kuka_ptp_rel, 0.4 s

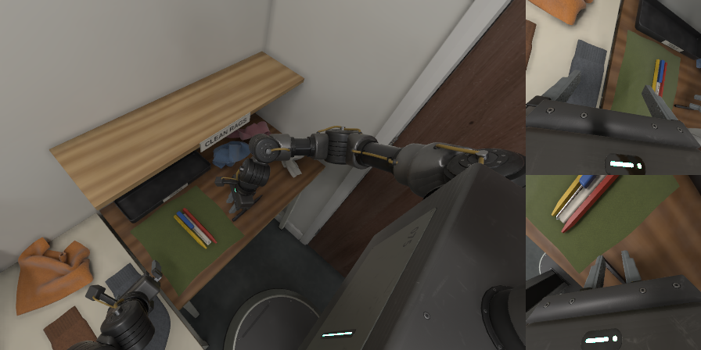R joints 46 26 -65 90 -69 -38 71, 507 -123 68, 19 25 -95, 86 -50 4, 30. L joints 23 46 -49 116 -39 -53 107, 493 232 119, 58 -21 -79, 0 -97 26, 110. Torso joints 865. Camera 224 172 868, 30 -49 -82, -73 -67 13

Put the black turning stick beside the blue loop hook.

R: PTP_REL {A1 1.12, A2 4.20, A3 -1.06, A4 0.32, A5 -2.03, A6 7.30, A7 -13.59}
R: GRIP(33.2)
L: PTP_REL {A1 0.02, A2 -0.03, A3 -0.01, A4 0.02, A5 -0.04, A6 -0.05, A7 0.03}
